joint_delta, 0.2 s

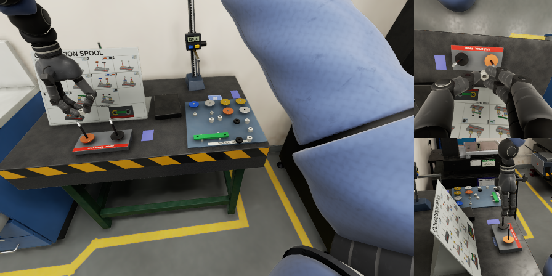R joints 122 1 -114 83 -71 35 96, 782 164 166, 0 0 -100, 26 97 0, 6, tips 0 -16 176, 15 14 178, -15 12 178. Torso joints 510. Base. Camera 133 -33 530, 67 -27 -69, -38 -93 0

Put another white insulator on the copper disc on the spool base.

R494474499467503507492494t500508497i500492497m500494498 T501 B500500500
